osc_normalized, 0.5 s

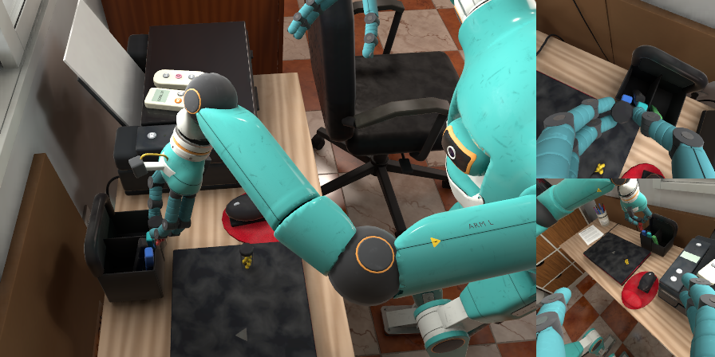R 373 -141 355, 47 62 -62, 69 -70 -17, 126, tips 0 -75 146, 12 74 147, -12 74 147. L 679 99 201, 43 18 -88, 38 -93 -1, 17, tips 0 15 146, 12 -21 147, -12 -17 146. Camera 550 596 883, -6 -64 -77, -100 9 0

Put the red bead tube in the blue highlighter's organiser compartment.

[0.000, 0.000, 0.000, 0.000, 0.000, 0.000, -1.00, 0.000, 0.000, 0.000, 0.000, 0.000, 0.000, 0.000, 0.000, 0.000, 0.465, -0.044, -0.246, 0.000, 0.000, 0.000, 0.97, 0.000, 0.007, 0.006, 0.000, 0.000, 0.000, 0.000, -0.007, 0.006]
